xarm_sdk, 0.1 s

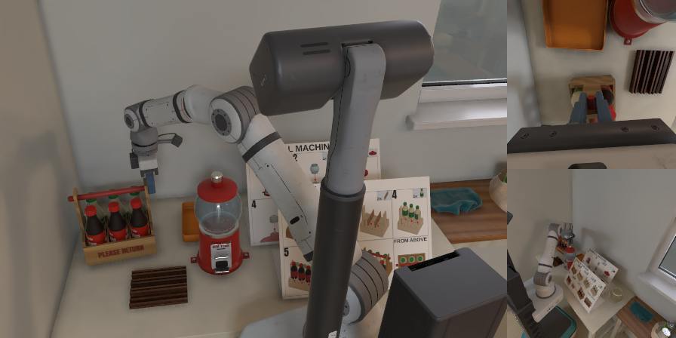R 646 284 194, 0 0 -100, -99 10 0, 15. Base. Camera -440 413 943, 78 -32 -54, -37 -93 1
arm.set_servo_cartesian([646.0, 283.9, 194.4, 179.9, -0.3, -95.9])
arm.set_gripper_position(112)
base.move(0.0, 0.0, 0.0)

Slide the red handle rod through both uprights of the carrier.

arm.set_servo_cartesian([646.1, 283.0, 194.1, 180.0, -0.2, -95.8])
arm.set_gripper_position(3)
base.move(-0.2, 0.0, 0.0)
